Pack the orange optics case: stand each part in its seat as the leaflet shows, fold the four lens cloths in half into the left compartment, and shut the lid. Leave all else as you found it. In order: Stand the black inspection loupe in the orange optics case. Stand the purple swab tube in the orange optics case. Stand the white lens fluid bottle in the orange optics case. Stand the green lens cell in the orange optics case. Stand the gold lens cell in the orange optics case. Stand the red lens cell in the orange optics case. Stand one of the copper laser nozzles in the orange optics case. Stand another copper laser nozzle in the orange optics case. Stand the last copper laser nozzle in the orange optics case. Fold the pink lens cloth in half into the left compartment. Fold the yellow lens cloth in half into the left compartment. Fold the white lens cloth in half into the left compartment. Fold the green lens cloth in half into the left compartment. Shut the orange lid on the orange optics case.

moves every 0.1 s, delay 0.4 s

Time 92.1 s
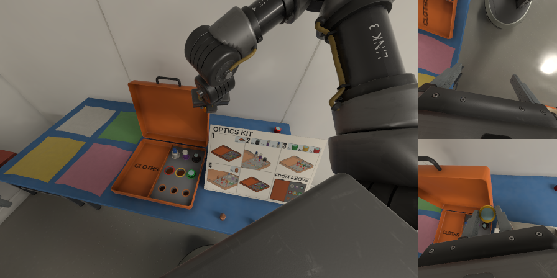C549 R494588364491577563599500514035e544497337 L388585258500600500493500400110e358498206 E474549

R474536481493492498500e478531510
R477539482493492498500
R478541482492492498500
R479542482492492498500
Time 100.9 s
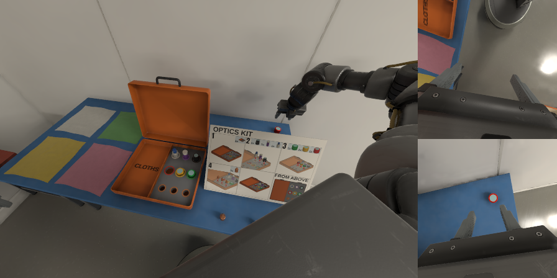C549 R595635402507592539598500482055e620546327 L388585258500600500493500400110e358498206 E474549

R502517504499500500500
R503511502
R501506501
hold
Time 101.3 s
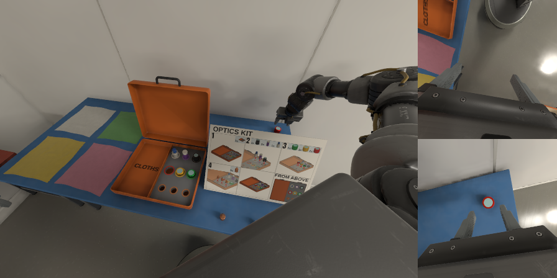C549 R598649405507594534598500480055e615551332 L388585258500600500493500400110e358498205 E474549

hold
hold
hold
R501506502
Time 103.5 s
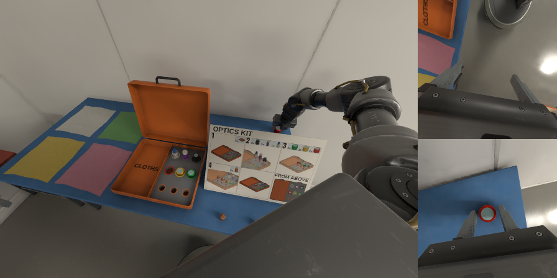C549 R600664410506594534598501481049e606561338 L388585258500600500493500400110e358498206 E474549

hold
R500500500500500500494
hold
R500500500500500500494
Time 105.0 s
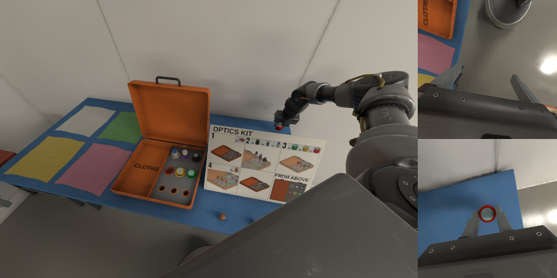C549 R599654408506594534598501481035e610555335 L388585258500600500493500400110e358498206 E474549

R475458489506497500500
R472460488507496500500
R471460489508496499500
R472461489507496499500
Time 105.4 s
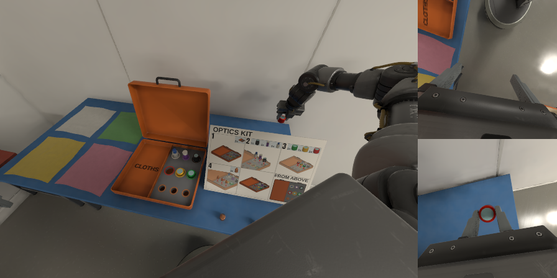C549 R595636405506593536598500482035e617547330 L388585258500600500493500400110e358499206 E474549

R471462489507496499500
R469464488507496499500
R467465487507496499500e492483505
R464468486506496499500e487480509
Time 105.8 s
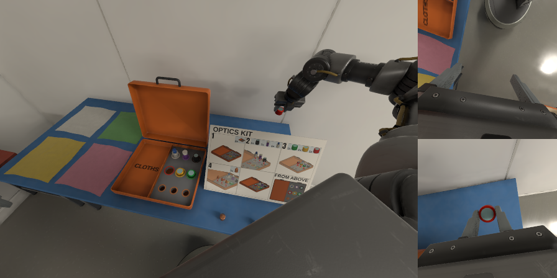C549 R584618400505588546599501487035e621543325 L388585258500600500493500400110e358498206 E474549

R462472484505496499500e482474511
R459476483504496500500e477467512
R458480483504496500500e472465513
R457485482503496500500e465464514
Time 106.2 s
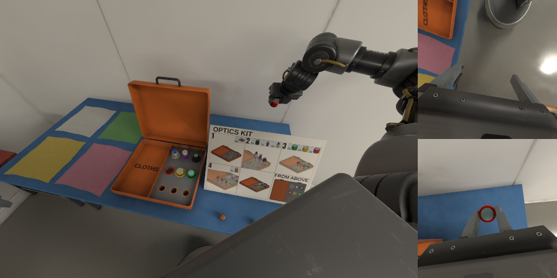C549 R571602395503583556600501493035e620538326 L388585258500600500493500400110e358498206 E474549

R457490481502497500500e461467514
R455493480501497500500e454466514
R455496480500497500500e449466512
R455497480500497500500e447471510
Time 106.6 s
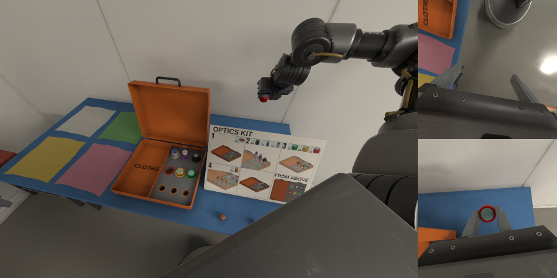C549 R554591388500578562600500499035e611525331 L388585258500600500493500400110e358498206 E474549

R455499479500497500500e446476508
R454499479500497500500e441473503
R454498480500497500500e441475499
R454498480500497500500e443481497
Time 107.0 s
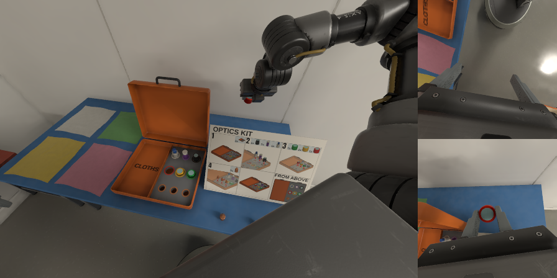C549 R535588379497577564600500504035e591510337 L388585258500600500493500400110e358498206 E474549

R455498479500497500500e447488496
R456500480500497500500e449491495
R456502480499496500500e451495493
R455507480498496500500e454500494
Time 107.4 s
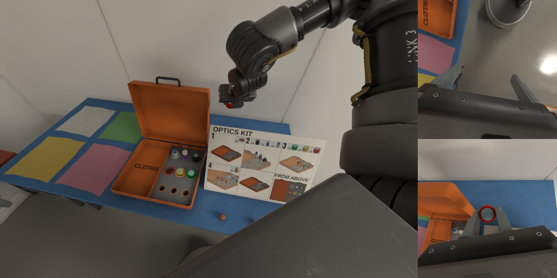C549 R516587371495577564600500508035e567499338 L388585258500600500493500400110e358498206 E474549

R455512480498495500500e456506495
R457518481497494500500e460512498
R460523482496493499500e465516500
R464529484495492499500e469521503
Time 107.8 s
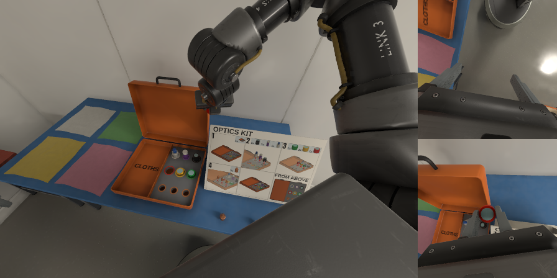C549 R497588362492577563599500513035e544495336 L388585258500600500493500400110e358498206 E474549

R466533485494492499500
R469536486493492498500
R470539486493492498500e480536509
R472539486493491498500e483538509
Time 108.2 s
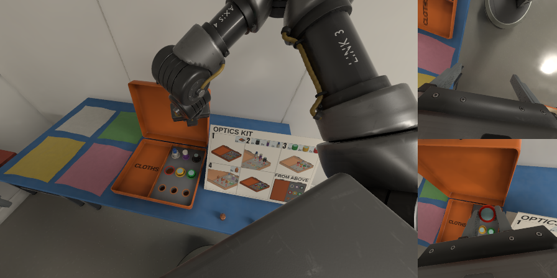C549 R479595354488580559598499521035e527500334 L388585258500600500493500400110e358498206 E474549

R473539487493491498500e485535507
R476541488493492498500
R479544490494493499500
R484546493494493499500
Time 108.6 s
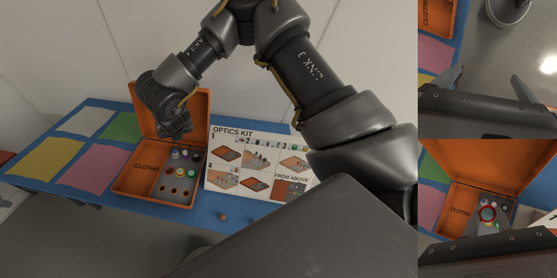C549 R465610347484585550595499532035e515512337 L388585258500600500493500400110e358498206 E474549

R489547495495494498500
R494543496496495498500
R496540497496496499500e496529501
R498534498497497500500
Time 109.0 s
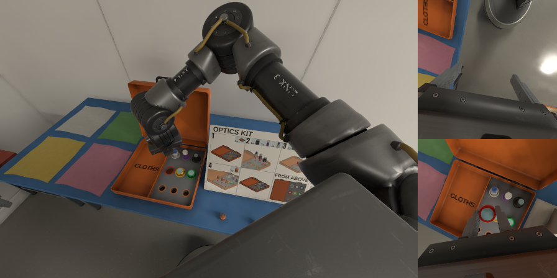C549 R454628342482590539590499543035e509528339 L388585258500600500493500400110e358498206 E474549

R499527499499498500500
R500519499
R500513500
hold
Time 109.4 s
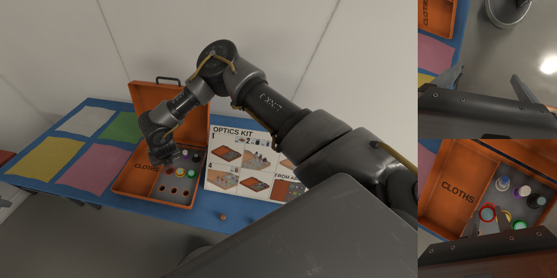C549 R450647340482593531587500550035e506543340 L388585258500600500493500400110e358498206 E474549

R501502500
hold
hold
hold
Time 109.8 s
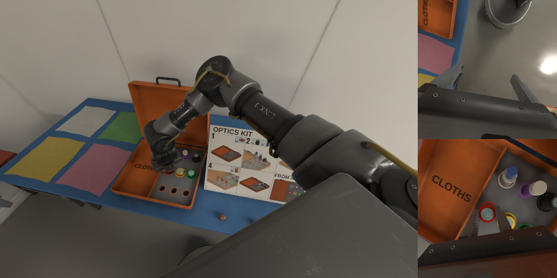C549 R450656340482594530586501551035e505551340 L388585258500600500493500400110e358499206 E474549

R500501500
R500503500
R500505499
R500505499e501508500
R500504500e504510502
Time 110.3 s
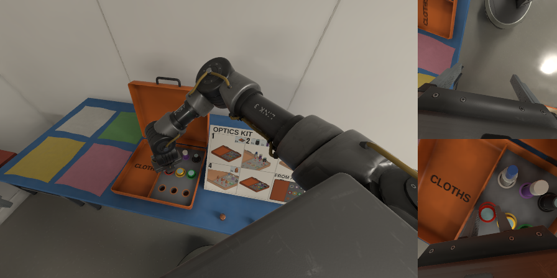C549 R450657340482594530586501551035e505551340 L388585258500600500493500400110e358499206 E474549

R500504501e504509502
R500504501e503509501
R500504500e501506500
R501505500
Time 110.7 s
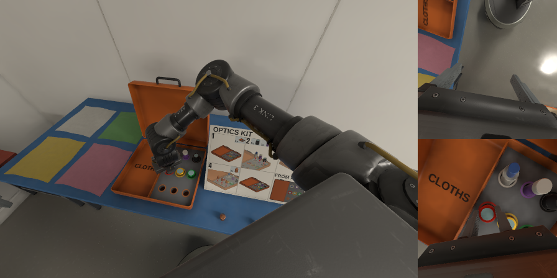C549 R450659340482594530586501551035e505553340 L388585258500600500493500400110e358499206 E474549

R501505500
hold
R500500500
hold
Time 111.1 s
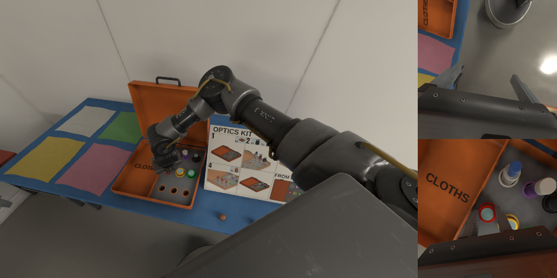C549 R450661340482594530586501551035e506557340 L388585258500600500493500400110e358498206 E474549

hold
R500500500500500500510
R500500500500500500508
hold
hold
